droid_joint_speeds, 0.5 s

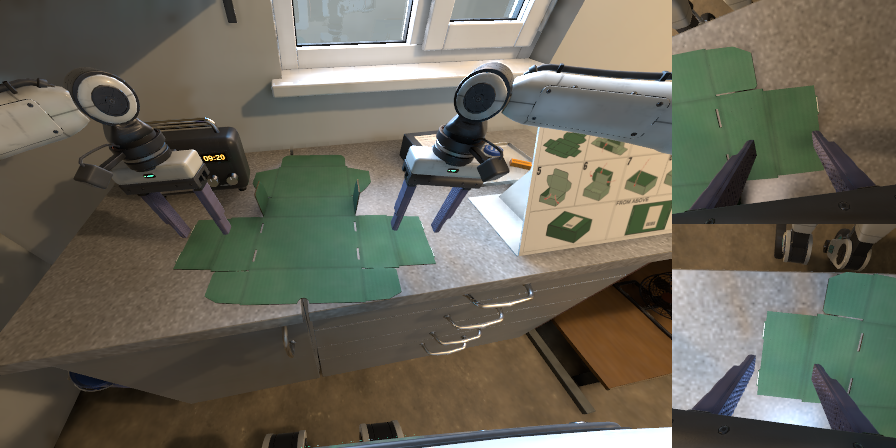R joints 103 47 -101 99 102 -83 55, 475 -205 43, 1 10 -100, 6 99 10, 80. L joints 96 48 -92 92 98 -88 40, 500 243 42, 0 -10 -100, 6 99 -10, 80. Torso joints 309. Base. Head -5 47. Camera 149 -6 408, 68 -6 -73, -8 -100 0

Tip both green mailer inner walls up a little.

[-0.03, 0.04, -0.03, 0.05, -0.07, 0.02, 0.02, 0.37, -0.03, 0.04, -0.02, 0.03, -0.05, 0.02, -0.01, 0.38, 0.000, 0.000, 0.000, 0.000, 0.00, 0.00]
